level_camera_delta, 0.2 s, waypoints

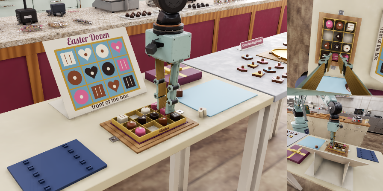R 71 449 893, 0 100 0, -62 0 78, 28. Base. Camera 503, 0 42 91, 100 0 0

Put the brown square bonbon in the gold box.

R500490500500500500510 B500500500
